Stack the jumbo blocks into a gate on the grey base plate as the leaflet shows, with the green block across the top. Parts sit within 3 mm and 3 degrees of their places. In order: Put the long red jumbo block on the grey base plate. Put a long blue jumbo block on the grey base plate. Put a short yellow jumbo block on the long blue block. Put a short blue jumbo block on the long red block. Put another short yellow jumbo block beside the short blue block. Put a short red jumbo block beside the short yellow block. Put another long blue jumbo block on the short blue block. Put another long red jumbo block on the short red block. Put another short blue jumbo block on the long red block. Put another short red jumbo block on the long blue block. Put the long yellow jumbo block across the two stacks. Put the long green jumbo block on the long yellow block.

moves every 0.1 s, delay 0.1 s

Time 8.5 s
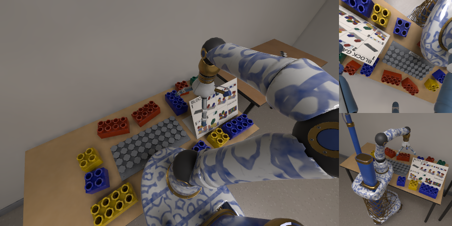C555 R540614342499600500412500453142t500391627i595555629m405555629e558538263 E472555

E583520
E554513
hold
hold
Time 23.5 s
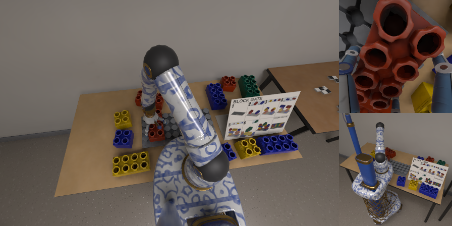C560 R470699342497600500401497486142t500409642i576545644m425544644e494560323 E492560

Rm497501498
Rt500502501
hold
R500498500
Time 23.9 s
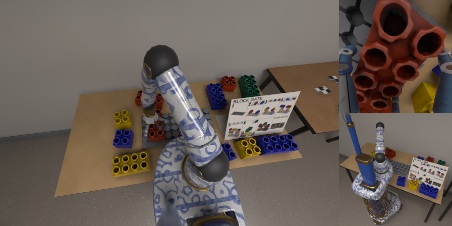C560 R470699342497600500401497486142t500407640i579546641m421546641e494560323 E492560

R500491500
R501481501
R504467504
R508458509
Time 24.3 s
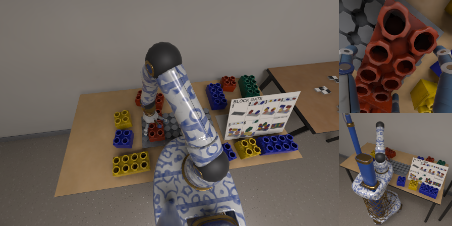C560 R471691343497600500401497486142t500408641i579546640m421546641e498554320 E492560

R520466521
R532480534
R540492541
R542497541
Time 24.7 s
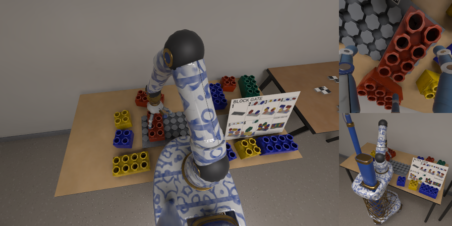C560 R480681353497600500401497485142t500408641i579546640m421546641e508549319 E492560

R543499539
R544499538501501499500
R546499536
R547499534
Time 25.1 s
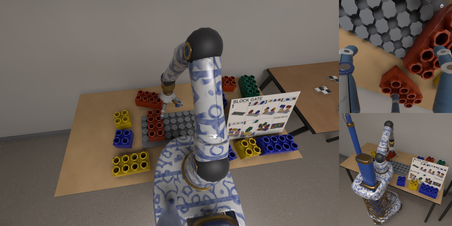C560 R501680371498600500401498486142t500408641i579546640m421546641e524552328 E492560

R548499532
R549499531
R550498530500501499500
R551499528
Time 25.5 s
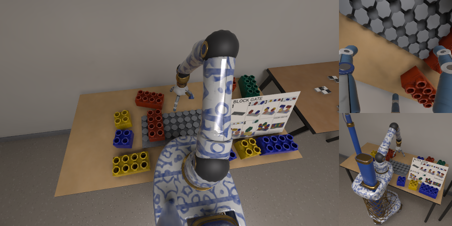C560 R518680383498600500401498486142t500408641i579546640m421546641e534555331 E492560

R552499526
R553499525
R553499523
R554499521
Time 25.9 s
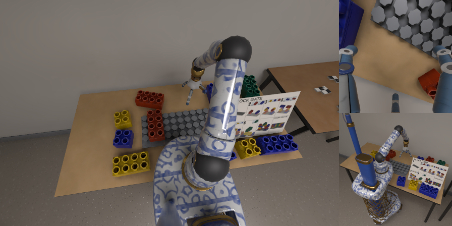C560 R540679394498600500401498487142t500408641i579546640m421546641e546560334 E492560

R555499519501501499500
R555499517
R555499515
R554500513
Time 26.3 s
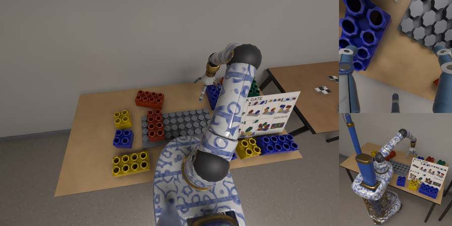C560 R566679403498600500401499487142t500408641i579546640m421546641e560569336 E492560

R547503510
R538507508
R525508505
R515507502
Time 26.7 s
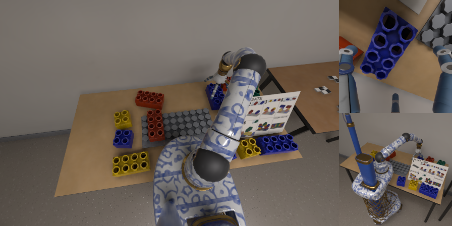C560 R582681406498600500401498487142t500408641i579546640m421546641e567578337 E492560

R506504501
hold
hold
hold
R500509499500501499500t500504502i499499501m503498502
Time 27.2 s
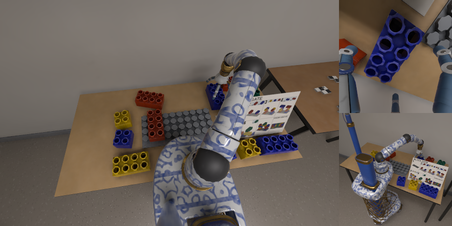C560 R584683406499600501401499487142t500408641i579546640m421546641e568579337 E492560

R500518498t500506504i497498503m505497504
R500526499t500505503
R500528499500500499500t500504502i496498503m505497503
R500527499t500503502i495497504m507496503
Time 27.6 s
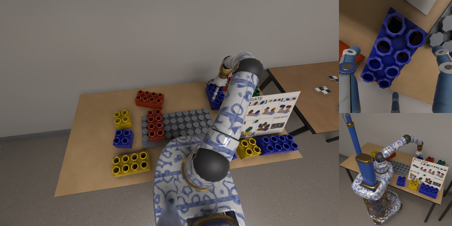C560 R584689406500600501401500488142t500412644i578545642m424544644e568582339 E492560

R499523500i495497503m507496502
R500517500t500502501i494497502m504498501
R500511500t500503501i493496501m505497500
R500505500t500504501i496498501m504497500
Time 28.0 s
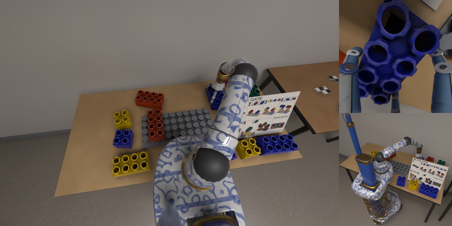C560 R584699406500600500401500488142t500416646i571541646m431540647e568589341 E492560

Rt500504501i495497500m504497500
Rt500504500i495497500m504498500
Rt500501500m505498500
Rt500499500i496497500
Ri495497500m500499500
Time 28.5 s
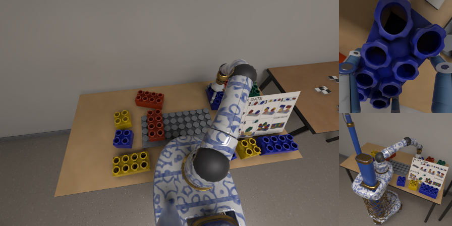C560 R584700406500600501401500488134t500420646i564537646m438536647e568590341 E492560

Rm499500500
Ri495497500
Ri495496500
Ri495496501
Ri495496501
Ri494496501
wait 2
Ri496496500
Ri496495500
Ri495495500
hold
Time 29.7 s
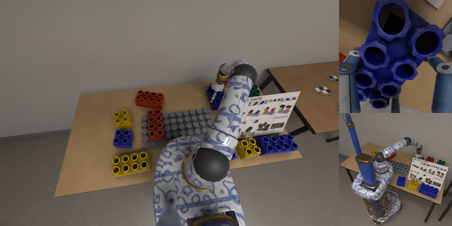C560 R584700406500600501401501488131t500417645i555534646m438536646e568590341 E492560

Ri495495501
Ri495495501
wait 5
Rt500510502i495495501m505497501
Rt500515503i487490501m513492502
Rt500521504i480486500m520488502
Ri479485500
Ri482484500m513489502
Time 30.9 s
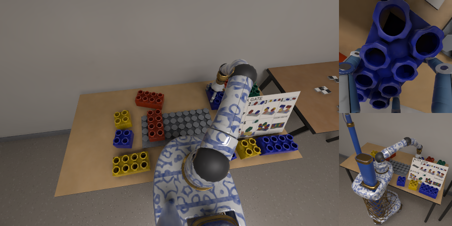C560 R584700406500600501401500488120t500422646i551535646m446535648e569590341 E492560

Rt500517504i485483500m509488501
Ri487482500
R500499500
R500493500
R498484500i488481500m508487501
R491470499
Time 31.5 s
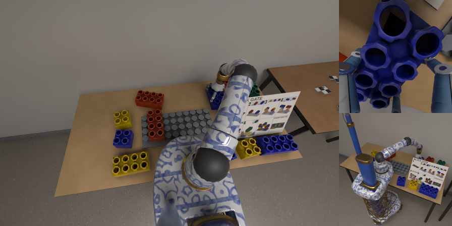C560 R584699406500600501401500488119t500421646i549535647m447534648e569589341 E492560

R482461498e487468495
R467467495i489480499m507487501e480467496
R455480491e476470496
R449491485i490480499m506487500e474474497
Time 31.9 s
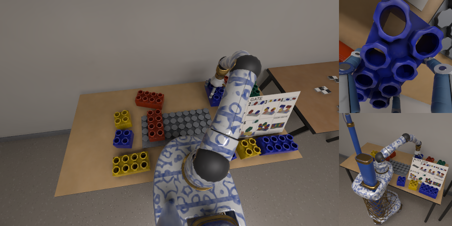C560 R576687405500600501401501488119t500421646i549534647m447534648e564577339 E492560

R449494479499499500500
R453496472m505487500
R458496465
R466496458
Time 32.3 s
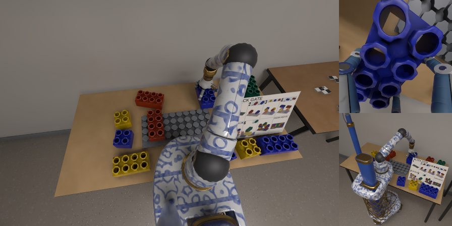C560 R556684397501600501401501488119t500420646i549534647m447534648e553566336 E492560

R473495453500499501500i491480499m504487500
R483496448
R491496445499499500500t501520504m503487500
R498498445
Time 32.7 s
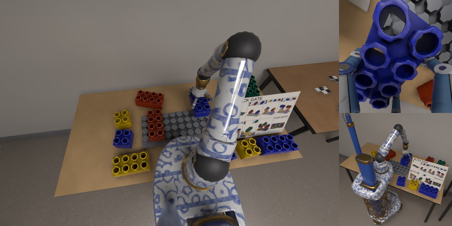C560 R544682377500600502401501487119t500420645i549534647m447534648e547554328 E492560

R502502448499499500500
R505512460
R504521475
R502521488t501520505i492481500m502487501
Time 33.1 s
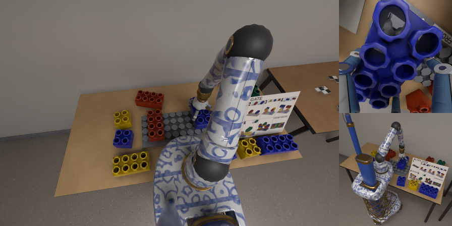C560 R545684357501600502401501486119t500420645i549534647m446533648e546547322 E492560

R501515495499500500500
R501507498
hold
hold
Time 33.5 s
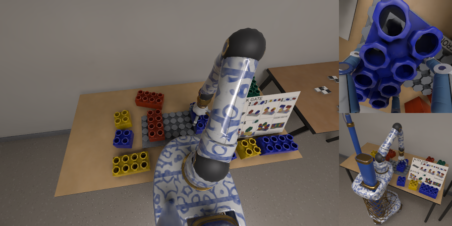C560 R545691353500600501401500486119t500420645i549533647m446533648e546551326 E492560

hold
R500500500
R500502499500499501500
R500504498
R501505498500500501500t501521505
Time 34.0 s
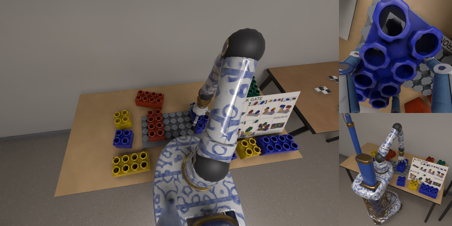C560 R545692353500600500401500485119t500420645i549533647m446533648e547552327 E492560

R500505499
R500505500
R500505500
R500505500
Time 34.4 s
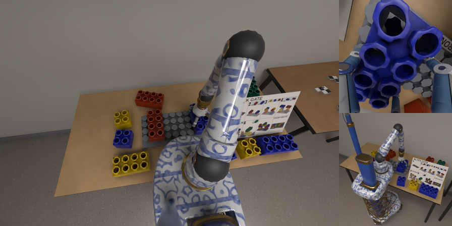C560 R545694353499600500401499485119t500420645i549533647m446533648e548554329 E492560

R500505500
R500505500
R500505500t501522505i492481499
R500505500
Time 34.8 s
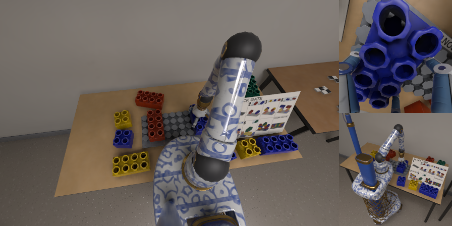C560 R545697353499600500401499485119t500420645i549533647m446533648e548556330 E492560

R500505500
hold
R500499500
hold
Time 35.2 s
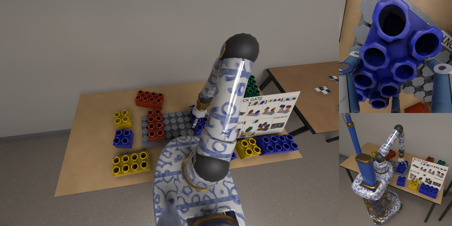C560 R545698353499600500401499485119t500420645i549533647m446533648e548557331 E492560

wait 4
R500500500t501517505i492486500m504493500
R500502500t500507502i497495500m501496500
Rt500499500i501500500m499500500
Rt500499500i501500500m498500500
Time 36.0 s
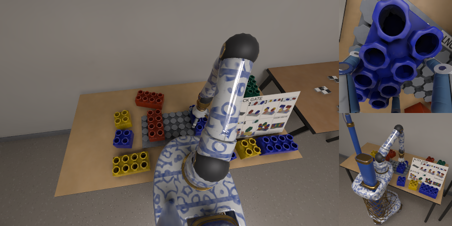C560 R545698353499600500401499485120t500419645i549534647m446533648e548557331 E492560

Rt500499500i502500500m498501500
Rt500499500i502500500m497501500
Rt500498500i507502500m494502500
Rt500497501i520507500m487506500
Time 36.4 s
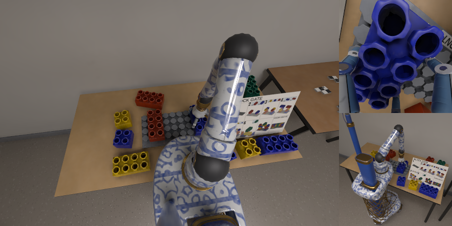C560 R545699353499600500401499485126t500415644i550535647m444535648e547557331 E492560

Ri524508498m487506499
Rt500497500i515504499
Rt500501500i504500500
Rt500502499
